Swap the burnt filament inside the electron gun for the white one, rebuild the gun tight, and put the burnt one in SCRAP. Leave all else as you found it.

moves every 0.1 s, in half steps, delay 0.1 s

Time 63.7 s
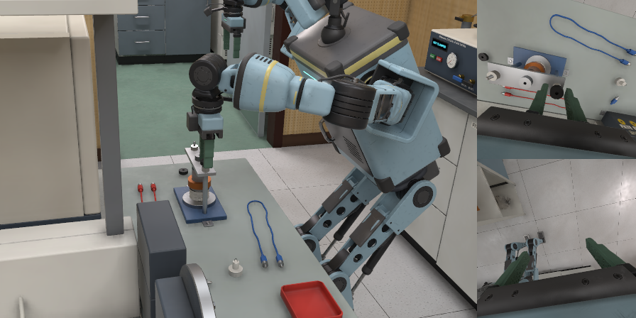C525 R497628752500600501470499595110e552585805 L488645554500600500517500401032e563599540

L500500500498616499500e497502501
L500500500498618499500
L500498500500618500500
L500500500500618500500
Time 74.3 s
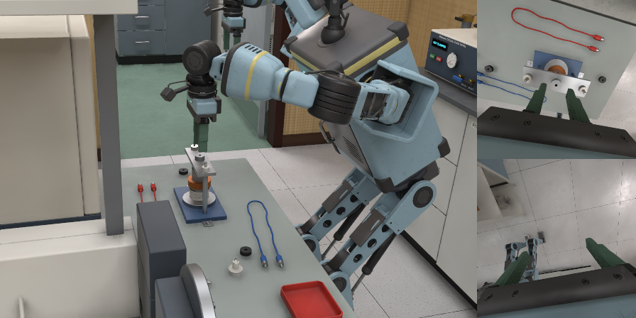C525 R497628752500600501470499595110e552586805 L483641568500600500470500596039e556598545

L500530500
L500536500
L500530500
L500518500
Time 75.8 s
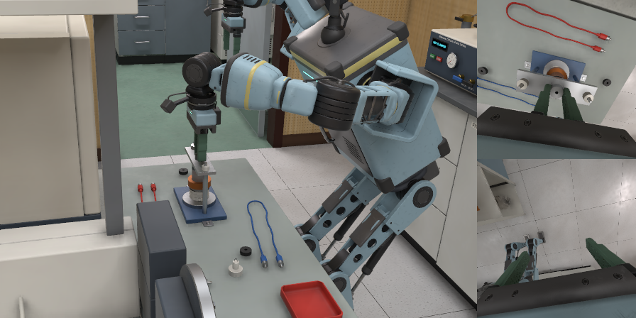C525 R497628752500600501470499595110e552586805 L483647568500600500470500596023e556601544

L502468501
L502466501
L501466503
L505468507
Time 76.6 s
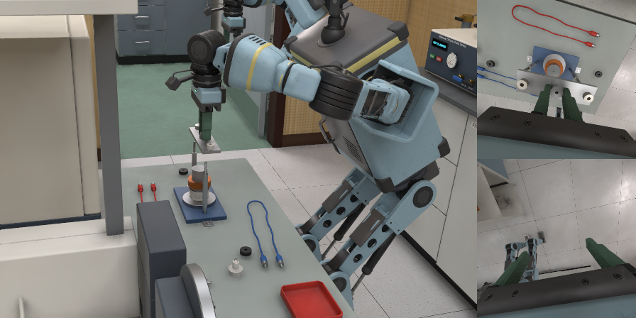C525 R497628752500600501470499595110e552586805 L486636573500600500470500596023e556595546

L533542554
L533554554
L532562549
L529566545
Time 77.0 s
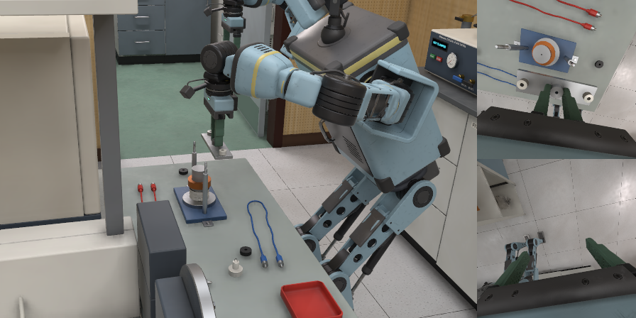C525 R497628752500600501470499595110e552586805 L493645584500600500470500596023e558598543

L527570541e498520496
L523574536
L519574532
L514574524500502500500
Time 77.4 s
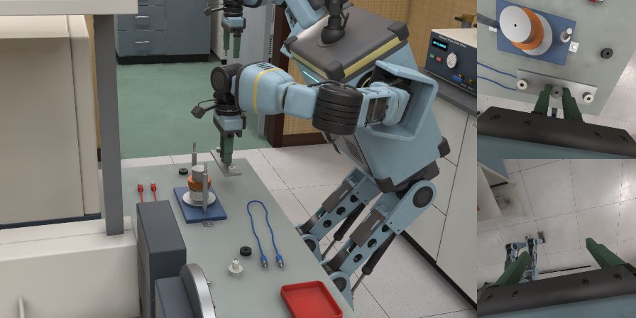C525 R497628752500600501470499595110e552586805 L499661593500600500470500596023e558603542

L508568514
L505554507500500500500
L501540503
L500526500
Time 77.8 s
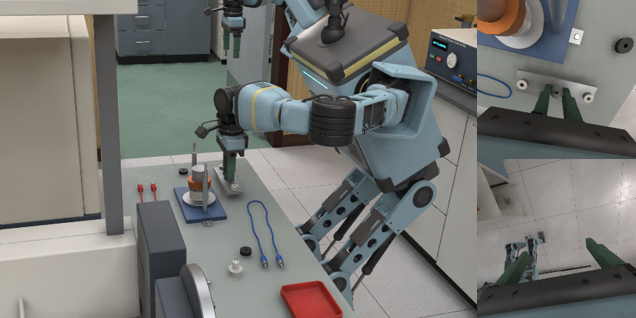C525 R497628752500600501470499595110e552586805 L501675596500600500471500596023e556610542

L500518500
hold
L500504500500500500510
hold
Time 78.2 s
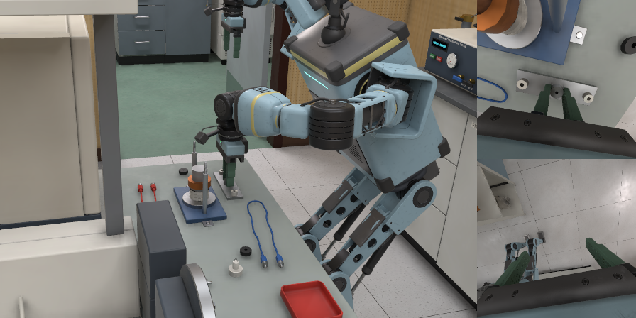C525 R497628752500600501470499595110e552586805 L501678596500600500471500596024e555612542

hold
hold
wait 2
L500484500e503486499
L499464497500502500535e501476503
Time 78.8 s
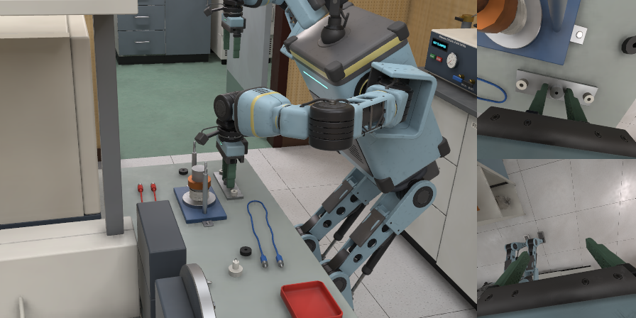C525 R497628752500600501470499595110e552586805 L501678596500600500471500596033e555612542

L495442493500508500500
L490428485500516500500
L480418467500522500500
L469418450498524499500
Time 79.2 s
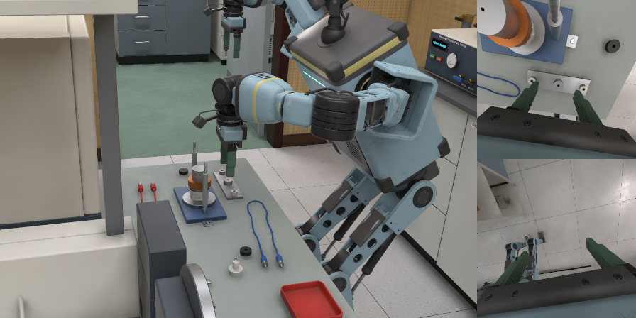C525 R497628752500600501470499595110e552586805 L499665593500600500479500598068e557607542

L458426434500524500500
L450440422500524500500
L450462422500522500500e493486508
L455482430498520499500
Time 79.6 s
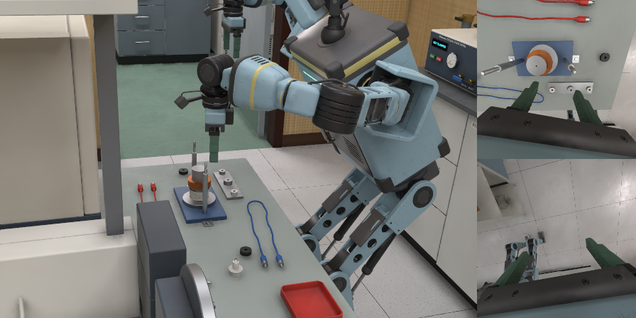C525 R497628752500600501470499595110e552586805 L490650578500600501497499600068e558602542

L467500449497516501500
L479514469499510502500
L490512485500506500500
hold
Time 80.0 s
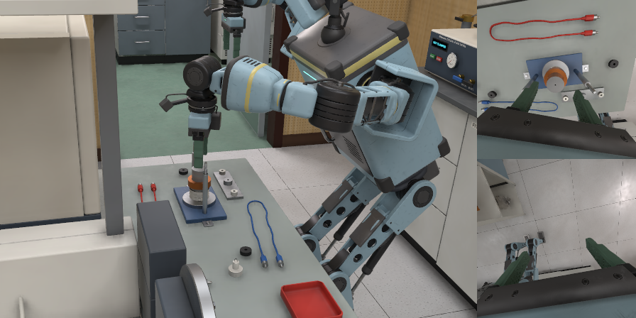C525 R497628752500600501470499595110e552585805 L483650568500600500507500600068e556602544

hold
hold
L499516502
L499534502
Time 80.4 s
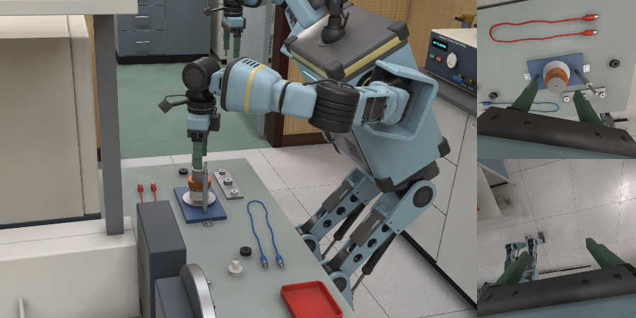C525 R497628752500600501470499595110e552585805 L483651568500600500508500600068e556602544

L500548500
L500550500
L500544500
L501532498
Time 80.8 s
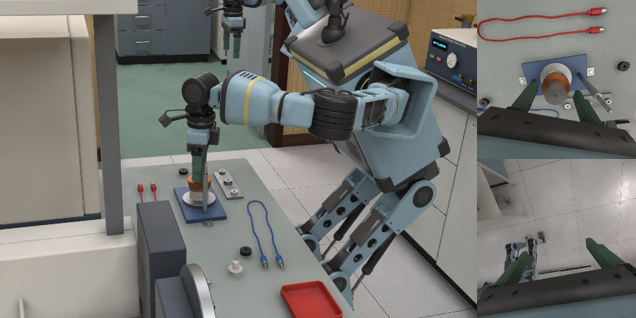C525 R497628752500600501470499595110e552585805 L483661569500600500508500600068e556606543

L500516500
L500506500
hold
L500500500500500500481
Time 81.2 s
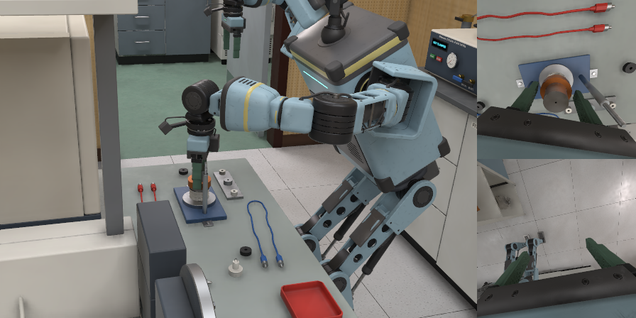C525 R497628752500600501470499595110e552585805 L483664568500600500508500600068e556609543

hold
hold
hold
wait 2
L501500503500452500490
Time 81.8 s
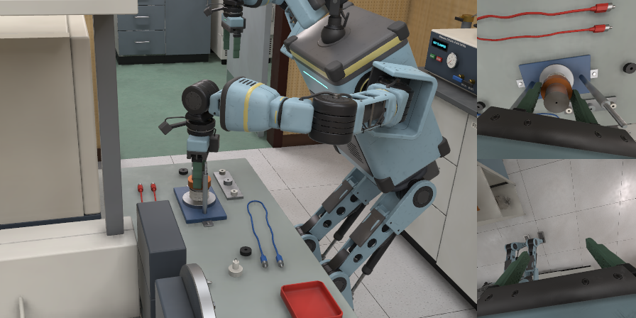C525 R497628752500600501470499595110e552585805 L483664568500600500508500600057e556609543

Re500502500 L501500503500402500500e502490501
L501500503502384501500
L501500503502382501500
L501500503502380501500
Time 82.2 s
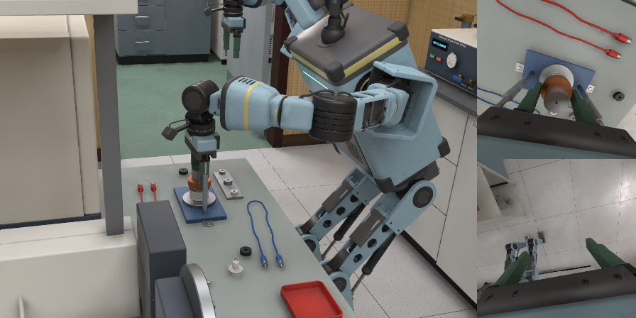C525 R497628752500600501470499595110e552586805 L483664568500600500454500589055e556607543

L501500503502382501500e502490501
L501500503501384503500
L501500503501384503500
L501500503501382503500
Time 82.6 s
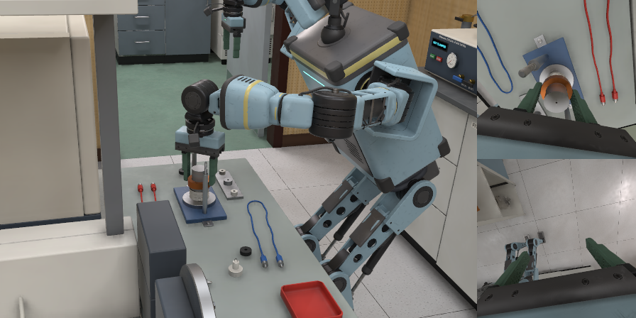C525 R497628752500600501470499595110e552586805 L483664568501600499402501521055e556606543

L501500503501384503500e502488501
L501500503501384503500
L501500503501382503500
L501500503501382503500
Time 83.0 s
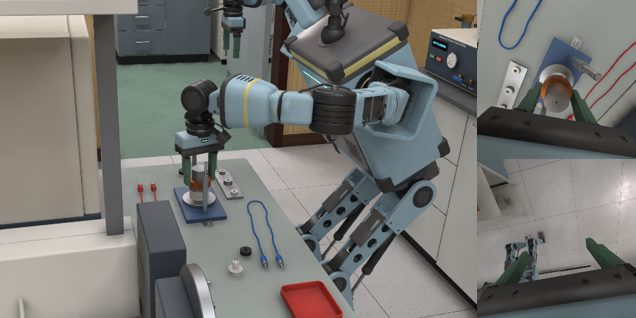C525 R497628752500600501470499595110e552586805 L483664568501600500421501439055e555604544

L501500503499382502500
L501500503499382502500e503484502
L501500503499382502500
L501500503499384502500
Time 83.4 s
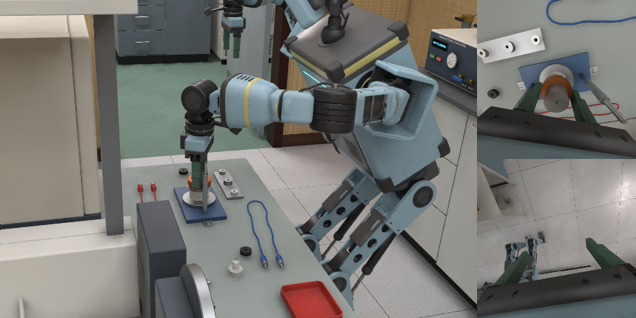C525 R497628752500600501470499595110e552586805 L483664568500600500496500400055e556603544

L501500503499384502500
L501500503499382502500
L501500503500382500500e500486504
L501500503500384500500
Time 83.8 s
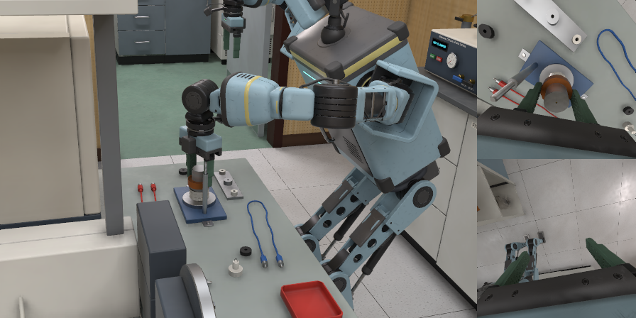C525 R497628752500600501470499595110e552586805 L483664568500600500574500433055e556601544

L501500503502384501500
L501500503502384501500
L501500503501384503500e501488503
L501500503501384503500
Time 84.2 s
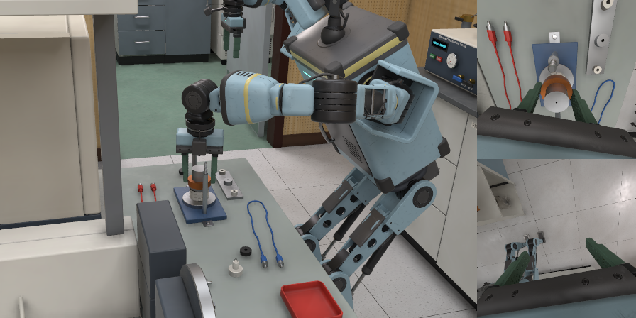C525 R497628752500600501470499595110e552586805 L483664568500600500599500513055e556599545

L501500503501390503510
L501500503501430503500
L500498500499480502500
L498500499500542500500e500500500
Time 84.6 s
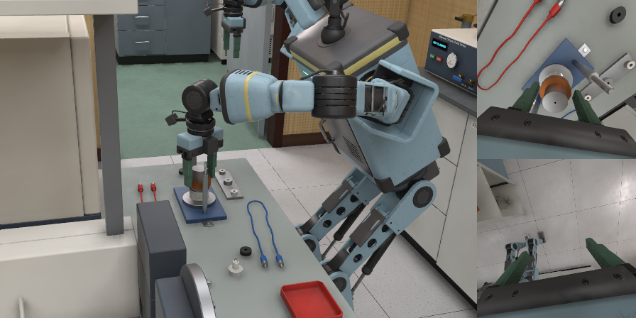C525 R497628752500600501470499595110e552586805 L483664569500600500566500575065e556597545

L498500499500590500500
L500500500500610500500
L500500500500614500500
L500500500500616500500e502508497
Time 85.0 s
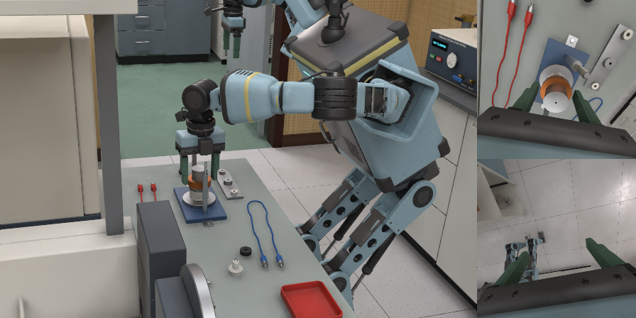C525 R497628752500600501470499595110e552586805 L483663569500600500595500532065e556598545

L500500500500616500500
L500500500498614499500
L500500500498614499500
L500500500500614500500e501504498
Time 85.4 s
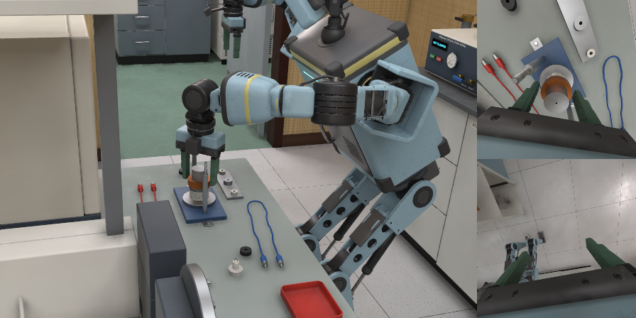C525 R497628752500600501470499595110e552586805 L483663569500600500586500449065e556600544

L500500500500614500500
L500500500500614500500
L500502500500612500500
L500500500500614500500
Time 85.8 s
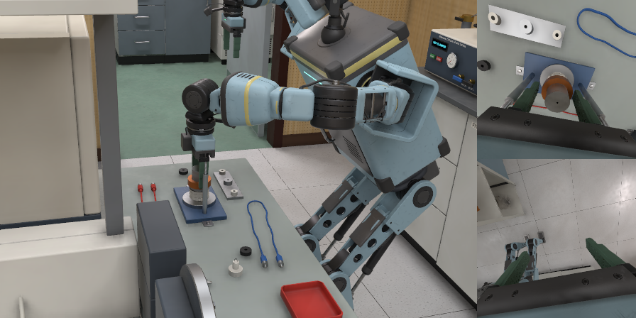C525 R497628752500600501470499595110e552586805 L483663569500600500518500402065e556602544

L500500500500614500500e501506498
L500500500498614499500
L500500500498614499500
L500500500500614500500e501504498
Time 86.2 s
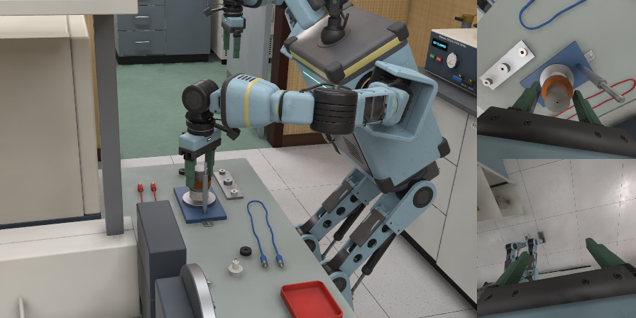C525 R497628752500600501470499595110e552586805 L483664569500600500438500421065e556604543

L501500498500614500500
L500500500500614500500
L500502500500614500500
L500500500500614500500e500500500
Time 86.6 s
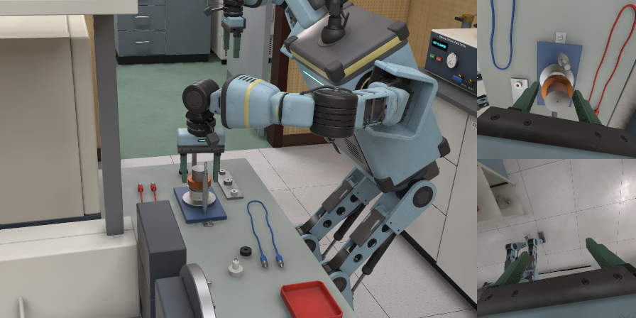C525 R497628752500600501470499595110e552586805 L483664569500600500400500495065e556606543

L500500500498614499500
L500498500498614499500
L500500500498606499484
L500500500500566500500
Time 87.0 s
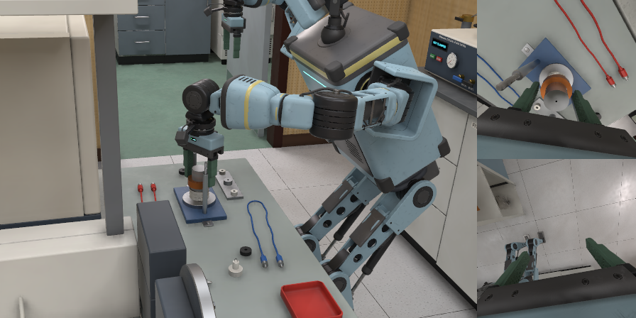C525 R497628752500600501470499595110e552586805 L483663569500600500431500572065e556607543

hold
hold
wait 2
L499500502500500500490
hold
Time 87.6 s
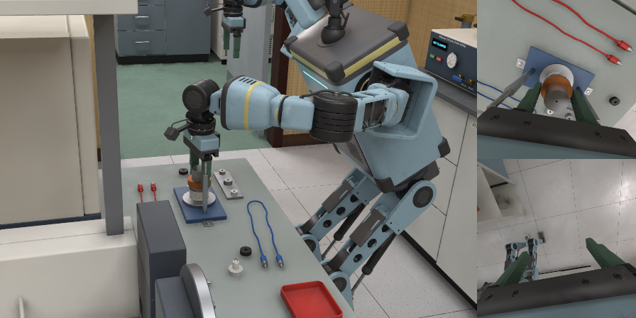C525 R497628752500600501470499595110e552586805 L483663568500600499454500589057e556607543

hold
L499500502502452501500
L499500502502406501500e502492501
L499500502502388501500
L500500500502388501500
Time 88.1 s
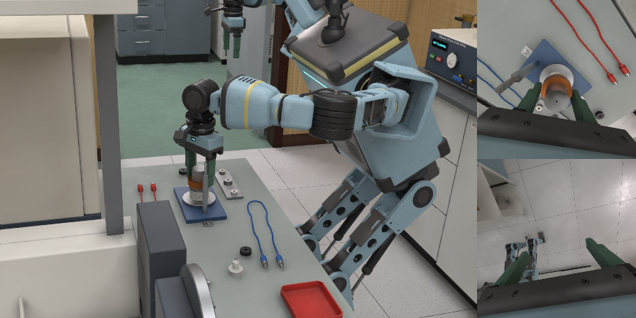C525 R497628752500600501470499595110e552586805 L483663568500600499420501560057e556607543

L500500500502386501500
L500500500501384503500e502488501
L500500500501386503500
L500500500501388503500
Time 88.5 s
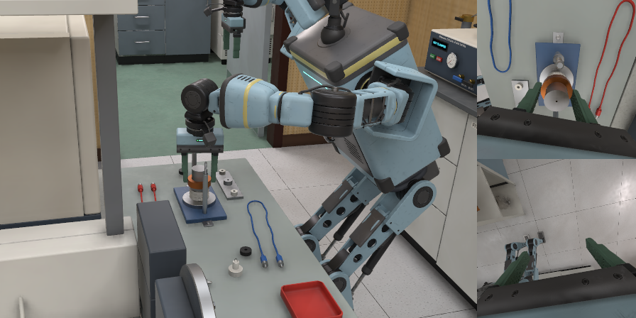C525 R497628752500600501470499595110e552586805 L483663568501600499402501480057e555605543

L502500501501386503500
L502500501501386503500
L502500501499386502500e504488500
L502500501499386502500
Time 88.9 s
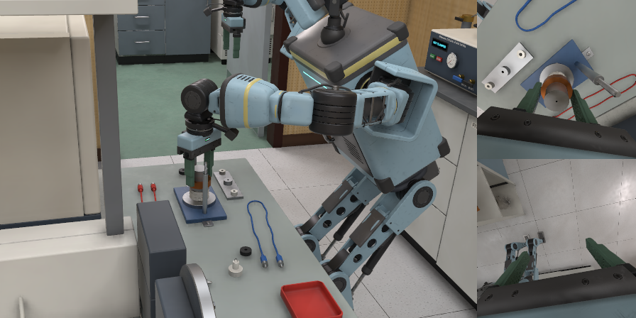C525 R497628752500600501470499595110e552586805 L483663568500600501450501413057e556604543

L502500501499386502500
L503500502499386502500
L503500502500386500500e501486503
L503500502500386500500
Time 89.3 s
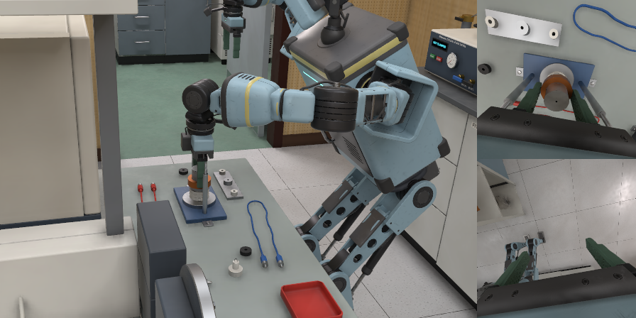C525 R497628752500600501470499595110e552586805 L483663568499600500533501406057e556603543

L502500504501388498500
L502500504501388498500
L502500504501386498500
L502500504502386501500e500484504
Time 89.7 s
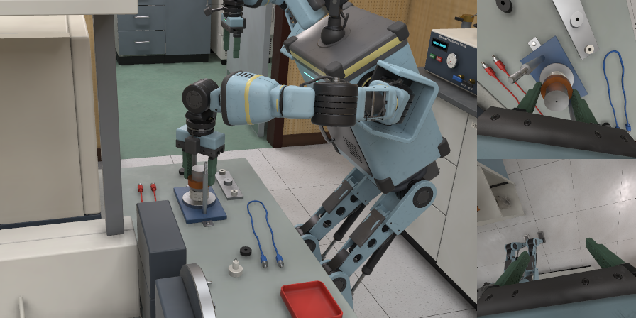C525 R497628752500600501470499595110e552586805 L483663568500600499593500462057e556600544

L501500505502388501500
L501500505502386501500
L500500504502386501500
L500500504502394501510
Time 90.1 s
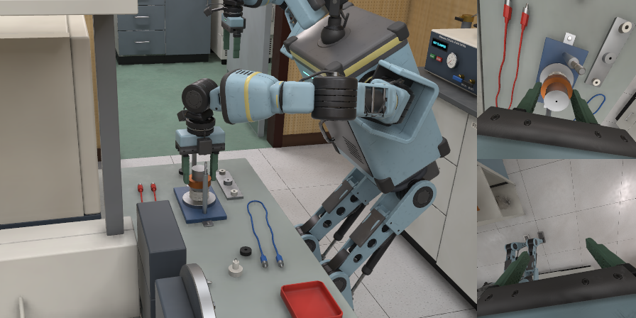C525 R497628752500600501470499595110e552586805 L483663568500600499589500545057e556598545

L500500504502432501509
L500500504501482503500
L500500500499542502500e506498497
L501500498500590500500
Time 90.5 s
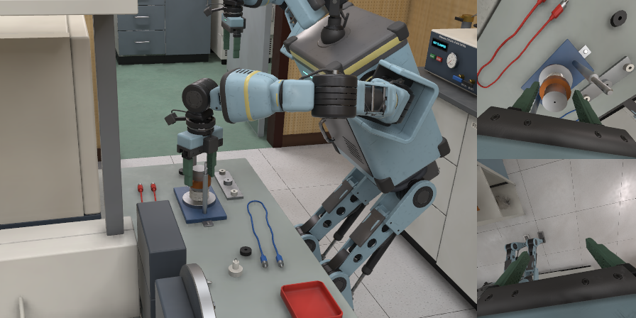C525 R497628752500600501470499595110e552586805 L483663569500600499568501573066e556597546

L500500500501612498500
L500502500500614500500
L500502500500614500500e502508497
L501500498498614499500
